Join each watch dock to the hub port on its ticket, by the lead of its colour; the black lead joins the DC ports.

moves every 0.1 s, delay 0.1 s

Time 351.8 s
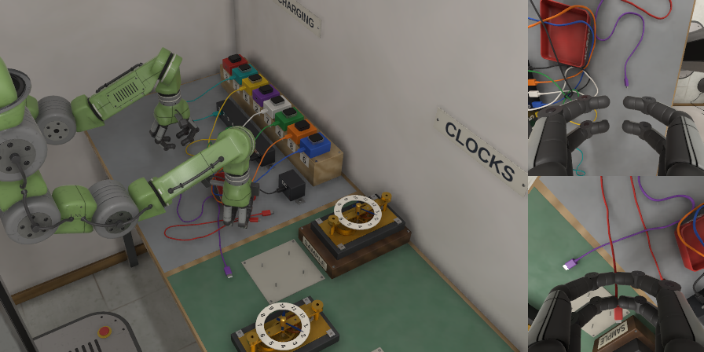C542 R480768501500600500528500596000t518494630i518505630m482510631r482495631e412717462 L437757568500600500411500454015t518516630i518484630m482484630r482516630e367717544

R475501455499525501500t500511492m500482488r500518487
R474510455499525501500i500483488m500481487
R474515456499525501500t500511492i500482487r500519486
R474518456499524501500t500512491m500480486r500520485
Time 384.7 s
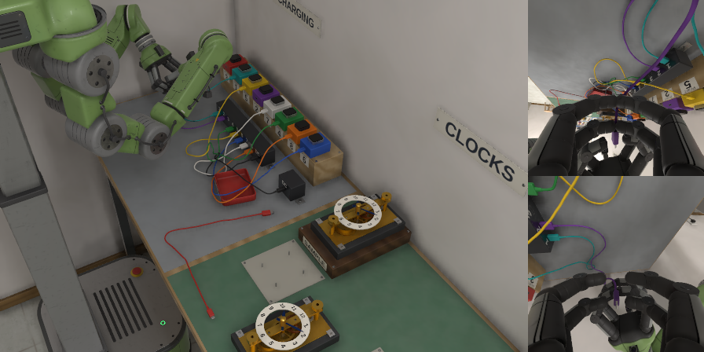C542 R437744619452578540421482441023t518481631i518519630m482519631r482481631e424725537 L431749625554571454565500576000t519506631i518495632m482493630r482508630e357738598

R500500499t500505500i500495500m500495500r500505500 Lt500494496i500509494
Rm500495500r500505500 Lt500494497i500509495m500504498r500496498
Rt500504500i500495500m500495500r500505500 Lt500495497
Ri500495500m500495500r500505500 Li500509495
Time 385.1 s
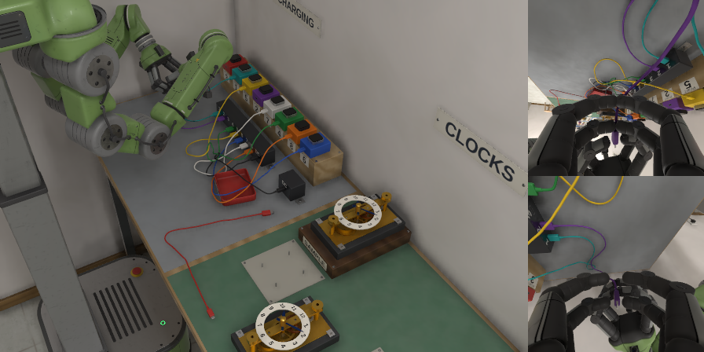C542 R437744619452578540421482441013t518486631i518515630m482514631r482486631e424725537 L431749625553571454565500576000t519506632i518495633m482492631r482508630e357738598

Rt500503500i500495500m500495500r500505500 Li500508495
Rt500503500i500495500m500495500r500505500
Rt500504500i500495500m500498500r500505500
Rt500504500i500495501m500500499r500500499 Lr500496498
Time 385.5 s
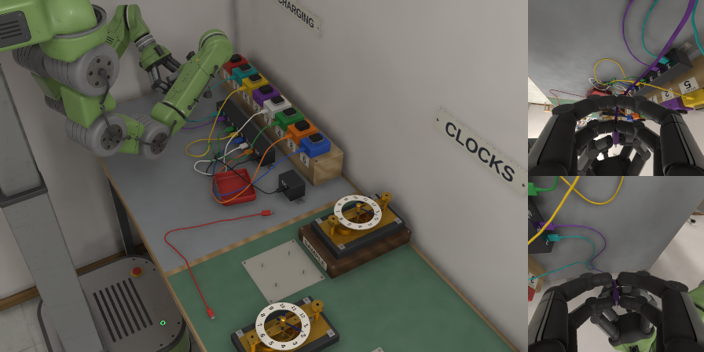C542 R437744619452578540421482441004t518489631i518509630m482511631r482490631e424725537 L431749625553571454565500576000t519506632i518495633m482492631r482508631e357738598

R499500499t500504500i500495500m500500499r500499499
Rt500504500 Lm500503498
Rt500504500 Lt500497497i500506496m500502498r500498498
R499499499498502501500t500501498i500497497m500496498r500504498
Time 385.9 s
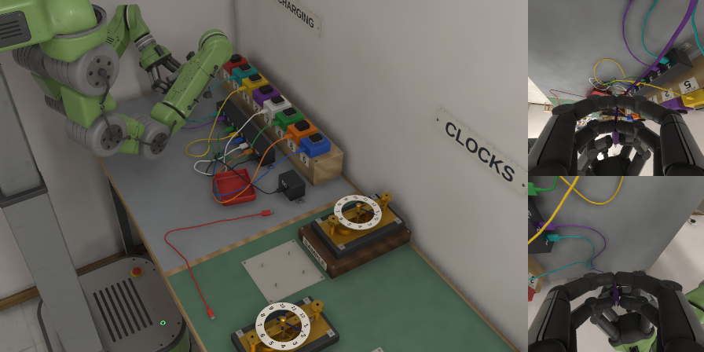C542 R437744619452578540421482441000t518493631i518506631m482511631r482489630e424725537 L431749625553571454565500576000t519506632i518495633m482492631r482508631e357738598

R498499498492511506500i500496497
R496498497487522511500t500501498i500495497m500495498r500505498 Li500505497
R495498497484527514500r500504499 Lt500497498
R494497497483528514500i500496499m500496499
